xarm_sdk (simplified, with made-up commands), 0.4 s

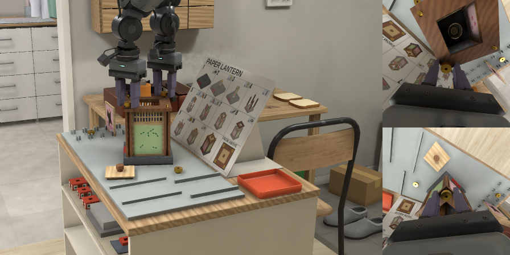R 308 6 959, 0 0 -100, -59 81 0, 35. L 448 73 958, 0 0 -100, -59 81 0, 35. Base. Camera -182 -1397 1362, 42 85 -31, 90 -44 2
right.set_servo_cartesian([307.8, 5.5, 958.6, 179.9, -0.2, -143.7])
right.set_gripper_position(319)
left.set_servo_cartesian([448.5, 72.8, 958.4, -180.0, 0.3, -143.6])
left.set_gripper_position(319)
base.move(0.0, 0.0, 0.0)

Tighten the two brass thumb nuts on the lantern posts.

right.set_servo_cartesian([307.8, 5.5, 959.5, 179.9, -0.2, -109.6])
left.set_servo_cartesian([448.4, 72.7, 958.6, -180.0, 0.2, -109.8])
base.move(-0.1, 0.1, 0.0)
